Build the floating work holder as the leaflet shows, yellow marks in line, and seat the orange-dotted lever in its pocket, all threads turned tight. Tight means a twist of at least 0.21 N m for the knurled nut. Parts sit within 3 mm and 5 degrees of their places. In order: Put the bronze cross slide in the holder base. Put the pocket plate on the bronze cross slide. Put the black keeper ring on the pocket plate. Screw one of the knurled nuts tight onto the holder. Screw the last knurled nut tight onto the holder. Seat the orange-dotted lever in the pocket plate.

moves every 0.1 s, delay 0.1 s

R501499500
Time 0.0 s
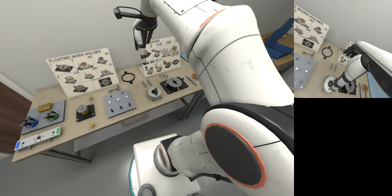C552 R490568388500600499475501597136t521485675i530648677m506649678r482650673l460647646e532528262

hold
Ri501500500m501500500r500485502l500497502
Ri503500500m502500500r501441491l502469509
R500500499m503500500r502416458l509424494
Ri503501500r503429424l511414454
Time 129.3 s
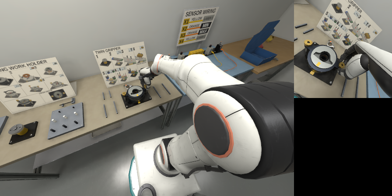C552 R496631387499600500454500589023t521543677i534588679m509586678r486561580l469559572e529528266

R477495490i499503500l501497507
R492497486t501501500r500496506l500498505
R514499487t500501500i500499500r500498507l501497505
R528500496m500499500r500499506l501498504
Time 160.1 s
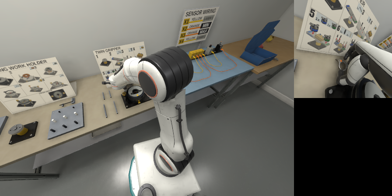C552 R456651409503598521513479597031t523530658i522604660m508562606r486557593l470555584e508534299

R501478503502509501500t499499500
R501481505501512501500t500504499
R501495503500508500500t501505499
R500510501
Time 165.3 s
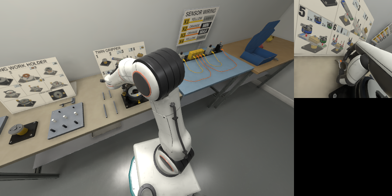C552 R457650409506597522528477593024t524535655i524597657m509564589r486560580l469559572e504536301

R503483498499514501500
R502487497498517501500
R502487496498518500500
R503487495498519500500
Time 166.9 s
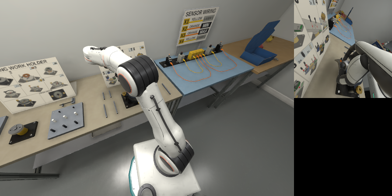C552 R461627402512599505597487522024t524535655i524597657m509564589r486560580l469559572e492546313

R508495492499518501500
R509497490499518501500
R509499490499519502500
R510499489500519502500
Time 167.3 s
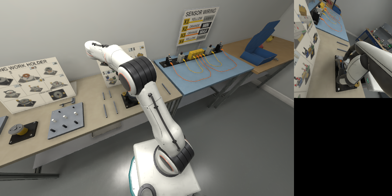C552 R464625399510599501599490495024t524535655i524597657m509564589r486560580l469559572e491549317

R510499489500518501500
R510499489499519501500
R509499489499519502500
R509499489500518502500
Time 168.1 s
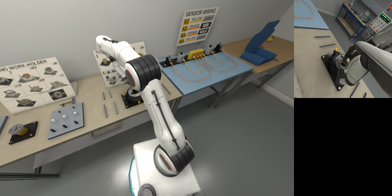C552 R470625389505600499582495443024t524535655i524597657m509564589r486560580l469559572e495550321

R510499488501518502500
R510499487500518501500
R509499488500518501500
R508499488501519502500
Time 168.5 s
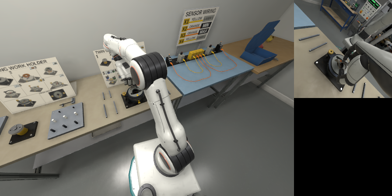C552 R473625384503600499563498422024t524535655i524597657m509564589r486560580l469559572e499547321

R509498488501518502500
R509500489501517501500
R507503490501515501500
R505509493500509501500
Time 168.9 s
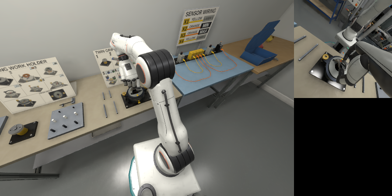C552 R476625380501600501540501408024t524535655i524597657m509564589r486560580l469559572e504544318

R503513497500503501500
R501510499
R501503499
hold
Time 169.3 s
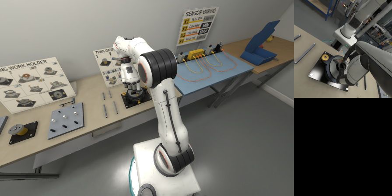C552 R477630379501600501535501406024t524535655i524597657m509564589r486560580l469559572e506543318

hold
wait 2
R500499499
R500499498
hold
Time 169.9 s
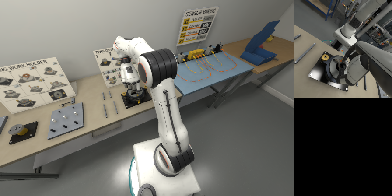C552 R477630379500600501535501407024t524535655i524597657m509564589r486560580l469559572e506543318

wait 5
R502500499
R502502499499499500500
R502504499
R502505499
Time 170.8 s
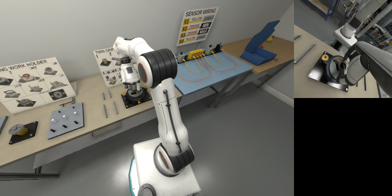C552 R477631379501600501536500407024t524535655i524597657m509564589r486560580l469559572e506543318

R502505498
R501504499
R500504499
R501504499
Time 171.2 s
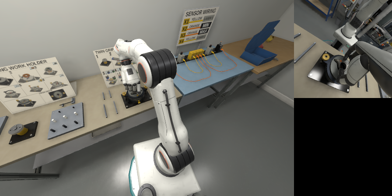C552 R477633378501600500536500407024t524535655i524597657m509564589r486560580l469559572e506544319

R501505499
R501505499
R501505499t502513496i501489496m500500499r499501499
R501499499
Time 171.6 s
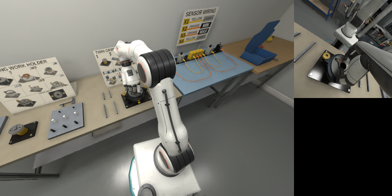C552 R477636378501600500536500407024t524535655i524597656m509564589r486560580l469559572e505544319

hold
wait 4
Rt500511496i501490497
Rt500505499i501496499
Rt500499500i500501500
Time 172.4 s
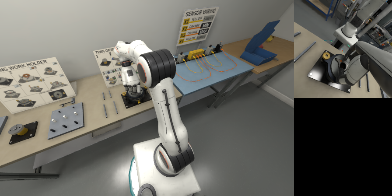C552 R477636378501600500536500407024t525535655i524597657m509564589r485561579l469559572e505544319

hold
Rt500498500i500502500
Rt500497500i500503500
Rt499496502i499505501
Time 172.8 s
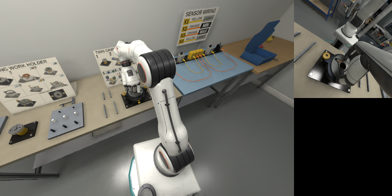C552 R477636378501600500536500407025t525534655i524597656m509564589r485561579l469559572e505544319

Ri499505502
Ri499505502
Rt500498501i499504502
Rr501500500l499500500
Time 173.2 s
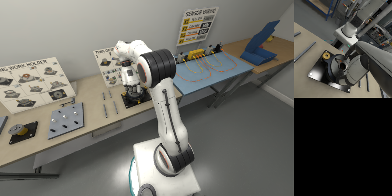C552 R477635378501600500536500407031t524531657i523602657m509564589r485561579l469559572e505544319

hold
hold
R501490499
R502477498t500499500
R505464492t499500500i500499500m500499505r499498503l502498503
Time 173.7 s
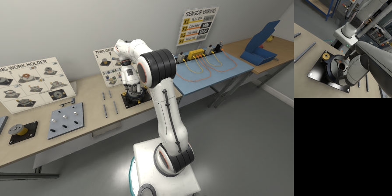C552 R477632378501600500536500407033t524530657i522605659m509564589r486561579l467559572e506544319

R508456484i500498499m500499508r499497509l501499504
R511456477t499501499m500499508r499499507l502497508
R512459474m500500509r500499504l501499504
R511466476i500499500m500500508r500500503
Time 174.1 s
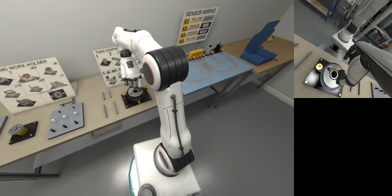C552 R481615371499600501536502407031t523530657i523603658m509563597r485559587l469557578e510538310

R509473481m500499507r500500503l501500502
R505487489r500501504
R502497496r500500503l500500502
Rr500500503l500500502
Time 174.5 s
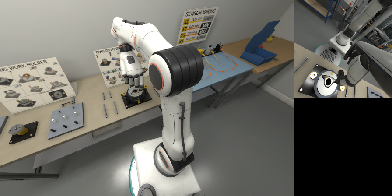C552 R483605365500600502536502407030t523530656i523602658m509562605r486559591l470556581e514534302

Rr500499502l500500502
Rr500499502l501500502
Rl501500502
Rl501499502
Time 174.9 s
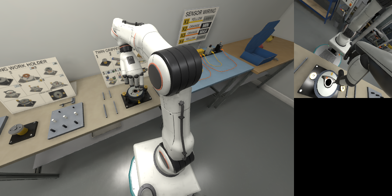C552 R483606365500600501536500407030t523530656i523602658m509562605r486558593l469556583e514534303

hold
hold
hold
hold
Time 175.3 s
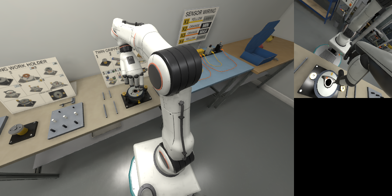C552 R483606365500600500536500407030t523530656i523602658m509562605r486557594l470555585e513534303

hold
hold
hold
hold
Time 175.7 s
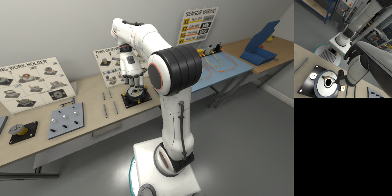C552 R483606365500600500536500407030t523530656i523602658m509562605r486557594l470555585e513534303

done
